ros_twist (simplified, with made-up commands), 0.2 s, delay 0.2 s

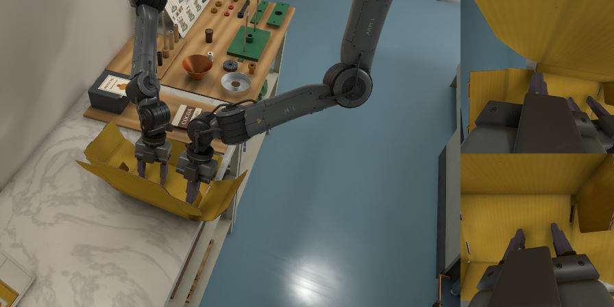R 488 -92 18, 29 12 -95, 39 -92 0, 56. L 519 81 99, 36 7 -93, 20 -98 0, 0. Base. Camera 1053 523 1078, -56 -35 -75, -57 82 5

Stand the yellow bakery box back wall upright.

right_twist: {linear: {x: 0.000, y: 0.000, z: 0.000}, angular: {x: 0.00, y: 0.00, z: 0.00}}
right_gripper: {position: 0.056}
left_twist: {linear: {x: -0.033, y: -0.009, z: -0.026}, angular: {x: 0.00, y: 0.00, z: 0.00}}
left_gripper: {position: 0.000}
cmd_vel: {linear: {x: 0.000, y: 0.000}, angular: {z: 0.00}}
